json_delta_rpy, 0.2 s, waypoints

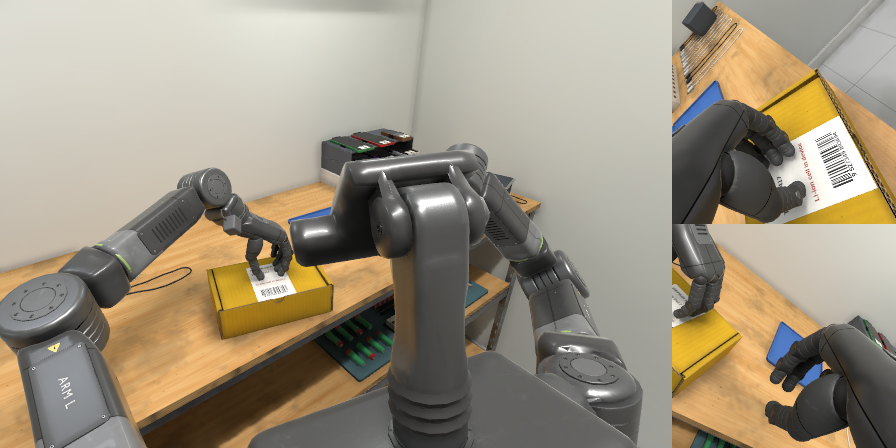R 517 -197 1004, 25 7 -97, 93 25 26, 16, tips 15 31 124, 23 62 125, 6 62 125, -10 40 66, -21 39 59. L 597 2 903, 0 0 -100, -8 100 0, 25, tips 16 -26 124, 22 -67 125, 4 -66 125, -12 -68 122, -27 -70 109. Base. Camera -82 164 1384, 80 -36 -47, -40 -92 3

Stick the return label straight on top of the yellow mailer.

{"right": {"position": {"x": 0.4, "y": 0.2, "z": 0.0}, "grip": 0.17, "thumb": {"thumb_x": 0.1, "thumb_y": 0.0, "thumb_z": 0.0}, "index": {"index_x": -0.1, "index_y": -0.8, "index_z": -0.1}, "middle": {"middle_x": -0.1, "middle_y": -0.4, "middle_z": 0.0}, "ring": {"ring_x": -0.1, "ring_y": 0.0, "ring_z": 0.0}, "little": {"little_x": 0.3, "little_y": -0.1, "little_z": -0.1}}, "left": {"position": {"x": 5.3, "y": 0.9, "z": -4.2}, "rotation": {"roll": 0.2, "pitch": 0.2, "yaw": 0.3}, "grip": 0.27, "thumb": {"thumb_x": -1.4, "thumb_y": 0.3, "thumb_z": 0.0}, "index": {"index_x": -1.0, "index_y": 0.0, "index_z": 0.0}, "middle": {"middle_x": -1.0, "middle_y": -1.9, "middle_z": 0.9}, "ring": {"ring_x": 0.0, "ring_y": 0.4, "ring_z": 0.0}, "little": {"little_x": 0.0, "little_y": 0.2, "little_z": 0.0}}, "base": {"forward": 0.1, "left": 0.0, "turn_left": 0.0}}
